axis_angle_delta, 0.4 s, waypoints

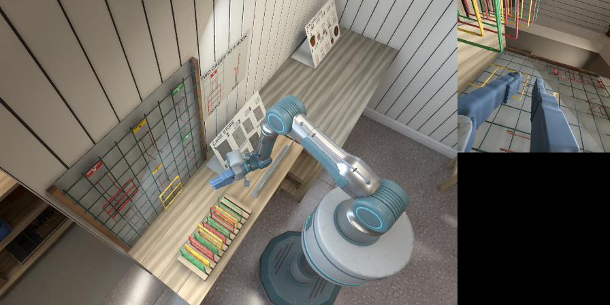R 593 119 269, 46 89 -9, 6 7 100, 24. Base. Camera 254 536 1467, 27 -42 -87, -82 -57 2

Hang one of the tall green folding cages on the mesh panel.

position: -5.4 -3.9 -2.7; rotation: 0.00 0.02 1.00 29.6
base: 0.0 0.0 0.0
